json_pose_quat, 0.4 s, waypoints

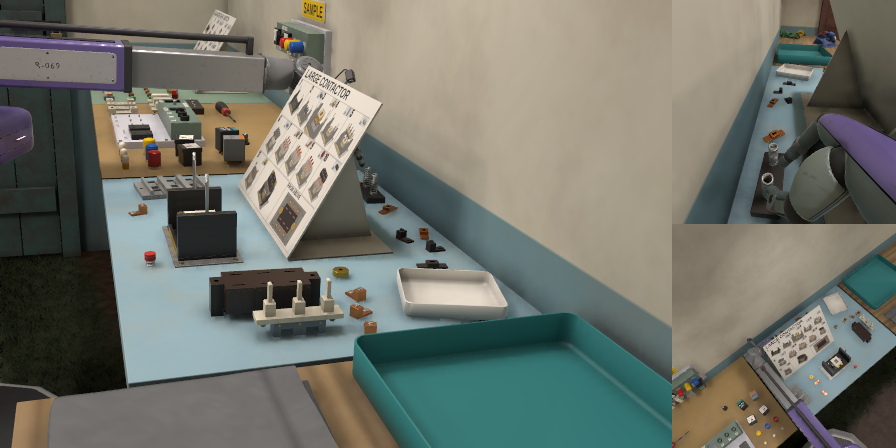R 861 203 77, 57 6 -82, 10 -100 0, 10, tips 15 27 122, 15 68 123, 6 36 87, -8 31 78, -18 32 71. Base. Camera 909 -1359 479, -6 94 -34, 100 8 5
{"arm": {"position": [0.861, 0.203, 0.077], "rotation": [0.015, -0.953, -0.048, -0.298], "gripper": 0.010, "thumb": [0.015, 0.027, 0.122], "index": [0.015, 0.068, 0.123], "middle": [0.006, 0.036, 0.087], "ring": [-0.008, 0.031, 0.078], "little": [-0.018, 0.032, 0.071]}, "base": [0.000, 0.000, 0.000]}

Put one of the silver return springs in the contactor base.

{"arm": {"position": [0.877, 0.202, 0.064], "rotation": [0.015, -0.953, -0.050, -0.297], "thumb": [0.015, 0.027, 0.123], "middle": [0.006, 0.037, 0.087]}}
